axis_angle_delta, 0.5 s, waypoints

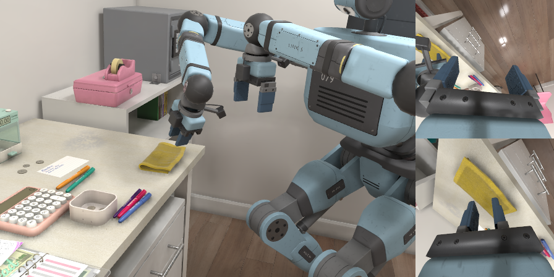R 615 -127 84, 7 -44 -89, -13 88 -45, 29. L 508 58 229, 0 0 -100, 0 100 0, 94. Camera 1115 888 494, -47 -81 -34, -87 48 6

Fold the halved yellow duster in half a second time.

right position: 4.9 1.2 -1.2; rotation: 0.32 -0.05 -0.95 35.2; gripper: 3.3
left position: 0.0 0.0 0.0
